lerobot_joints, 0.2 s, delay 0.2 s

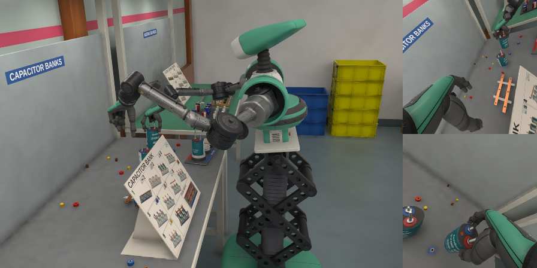R joints 69 33 -64 94 36 -80 58, 597 -102 156, 1 1 -100, 100 -7 1, 57, tips 15 11 124, 24 83 126, 7 83 125, -10 43 56, -22 42 51. L joints 73 69 -36 80 97 -89 -31, 519 418 345, 0 -1 -100, -76 65 -1, 73, tips 15 -3 125, 24 -91 126, 6 -91 126, -10 -40 66, -21 -39 59. Torso joints 264. Base. Camera 39 1565 784, 17 -92 -36, -99 -17 -3
{"right_j1.pos": 69.1, "right_j2.pos": 33.0, "right_j3.pos": -64.5, "right_j4.pos": 94.4, "right_j5.pos": 36.5, "right_j6.pos": -80.2, "right_j7.pos": 58.2, "right_grip.pos": 59, "right_thumb_x.pos": 15.0, "right_thumb_y.pos": 11.3, "right_thumb_z.pos": 124.4, "right_index_x.pos": 24.4, "right_index_y.pos": 83.1, "right_index_z.pos": 125.6, "right_middle_x.pos": 6.6, "right_middle_y.pos": 83.0, "right_middle_z.pos": 125.3, "right_ring_x.pos": -10.1, "right_ring_y.pos": 43.3, "right_ring_z.pos": 55.9, "right_little_x.pos": -21.8, "right_little_y.pos": 41.7, "right_little_z.pos": 51.2, "left_j1.pos": 73.4, "left_j2.pos": 69.2, "left_j3.pos": -36.2, "left_j4.pos": 80.4, "left_j5.pos": 97.0, "left_j6.pos": -88.8, "left_j7.pos": -31.1, "left_grip.pos": 76, "left_thumb_x.pos": 14.9, "left_thumb_y.pos": -2.8, "left_thumb_z.pos": 124.7, "left_index_x.pos": 24.1, "left_index_y.pos": -90.7, "left_index_z.pos": 125.6, "left_middle_x.pos": 5.9, "left_middle_y.pos": -90.9, "left_middle_z.pos": 125.5, "left_ring_x.pos": -9.8, "left_ring_y.pos": -40.5, "left_ring_z.pos": 65.9, "left_little_x.pos": -21.1, "left_little_y.pos": -39.5, "left_little_z.pos": 58.9, "t1.pos": 264.3, "forward.pos": 0.0, "left.pos": 0.0, "turn_left.pos": 0.0}

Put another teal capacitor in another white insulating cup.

{"right_j1.pos": 67.4, "right_j2.pos": 44.2, "right_j3.pos": -62.8, "right_j4.pos": 103.9, "right_j5.pos": 47.8, "right_j6.pos": -71.0, "right_j7.pos": 41.2, "right_grip.pos": 44, "right_thumb_x.pos": 17.0, "right_thumb_y.pos": 40.3, "right_thumb_z.pos": 118.9, "right_index_x.pos": 22.8, "right_index_y.pos": 67.6, "right_index_z.pos": 123.7, "right_middle_x.pos": 6.3, "right_middle_y.pos": 67.5, "right_middle_z.pos": 121.5, "right_ring_x.pos": -10.3, "right_ring_y.pos": 43.6, "right_ring_z.pos": 55.6, "right_little_x.pos": -21.1, "right_little_y.pos": 40.8, "right_little_z.pos": 52.0, "left_j1.pos": 73.4, "left_j2.pos": 69.3, "left_j3.pos": -36.2, "left_j4.pos": 80.5, "left_j5.pos": 97.0, "left_j6.pos": -88.8, "left_j7.pos": -31.1, "left_grip.pos": 76, "left_thumb_x.pos": 15.0, "left_thumb_y.pos": -3.1, "left_thumb_z.pos": 124.7, "left_index_x.pos": 24.1, "left_index_y.pos": -90.8, "left_index_z.pos": 125.6, "left_middle_x.pos": 5.9, "left_middle_y.pos": -91.0, "left_middle_z.pos": 125.5, "left_ring_x.pos": -9.9, "left_ring_y.pos": -40.5, "left_ring_z.pos": 65.9, "left_little_x.pos": -21.6, "left_little_y.pos": -39.5, "left_little_z.pos": 58.3, "t1.pos": 264.3, "forward.pos": 0.0, "left.pos": 0.0, "turn_left.pos": 0.0}
